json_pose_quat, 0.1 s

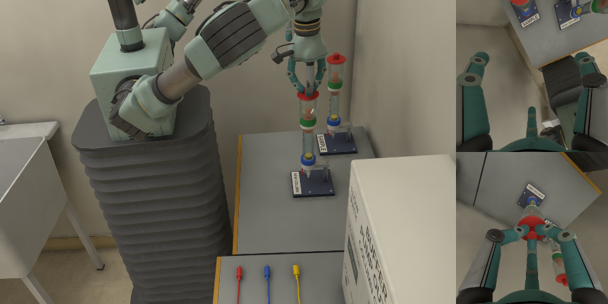R 470 -136 327, 0 0 -100, 2 100 0, 11, tips 0 -14 146, 12 7 146, -12 7 146. L 446 97 409, 0 0 -100, 0 -100 0, 142, tips 0 82 147, 71 -41 147, -71 -41 147. Base. Camera 306 -1057 844, -5 80 -60, 99 -3 -12
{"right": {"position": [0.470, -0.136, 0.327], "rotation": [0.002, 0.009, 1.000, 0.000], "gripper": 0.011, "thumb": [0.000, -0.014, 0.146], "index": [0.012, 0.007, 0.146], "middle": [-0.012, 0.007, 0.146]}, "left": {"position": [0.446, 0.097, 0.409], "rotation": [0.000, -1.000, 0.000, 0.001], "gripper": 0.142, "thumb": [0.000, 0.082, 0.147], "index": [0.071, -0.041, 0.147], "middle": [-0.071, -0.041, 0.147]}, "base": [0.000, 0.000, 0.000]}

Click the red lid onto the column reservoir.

{"right": {"position": [0.469, -0.137, 0.315], "rotation": [0.001, 0.009, 1.000, 0.000], "gripper": 0.000, "thumb": [0.000, 0.001, 0.138], "index": [-0.007, -0.004, 0.134], "middle": [0.007, -0.005, 0.133]}, "left": {"rotation": [0.001, -1.000, 0.000, 0.001]}}
